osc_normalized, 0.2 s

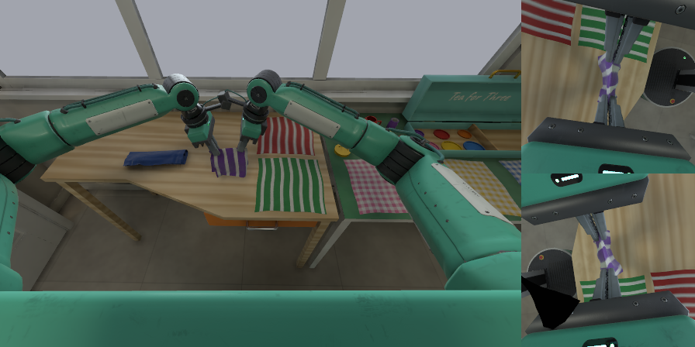R 602 59 926, -1 34 -94, 100 1 -1, 3. L 596 140 915, 0 -24 -97, -100 -2 0, 4. Base. Head 0 52. Camera 131 -2 1395, 61 0 -79, 0 -100 0

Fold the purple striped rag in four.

[0.000, 0.000, 0.000, 0.000, 0.000, 0.000, 0.98, 0.000, 0.000, 0.000, 0.000, 0.000, 0.000, 0.98, -0.018, -0.086, -0.001, 0.000, 0.000]
